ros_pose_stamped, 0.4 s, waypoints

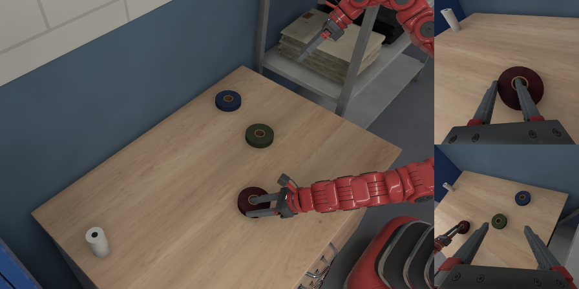R 706 29 280, 40 50 -77, 41 -85 -34, 80. L 553 449 30, 73 32 -61, 40 -92 0, 39. Camera 201 991 1009, 45 -50 -74, -74 -67 0
right_pose: {position: {x: 0.7064, y: 0.0289, z: 0.2798}, orientation: {x: -0.928, y: -0.158, z: -0.252, w: 0.226}}
right_gripper: {position: 0.0800}
left_pose: {position: {x: 0.5528, y: 0.4495, z: 0.0295}, orientation: {x: -0.878, y: -0.185, z: -0.433, w: 0.089}}
left_gripper: {position: 0.0385}

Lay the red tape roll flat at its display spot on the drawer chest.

right_pose: {position: {x: 0.7059, y: 0.0280, z: 0.2805}, orientation: {x: -0.928, y: -0.158, z: -0.253, w: 0.226}}
left_pose: {position: {x: 0.5524, y: 0.4503, z: 0.0593}, orientation: {x: -0.877, y: -0.185, z: -0.434, w: 0.091}}
left_gripper: {position: 0.0287}
